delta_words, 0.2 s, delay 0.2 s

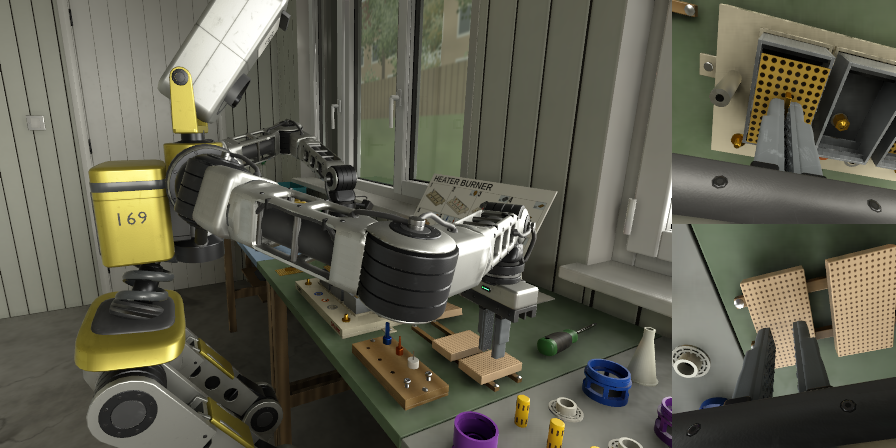R 255 347 577, 0 100 0, -42 0 91, 17. L 13 318 922, 0 100 0, 42 0 -91, 3. Base. Camera 398, 0 23 97, 100 1 0

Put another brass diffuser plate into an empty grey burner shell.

R down 2 tipaway 0 L down 3 tipaway 0 close 2 B500500500
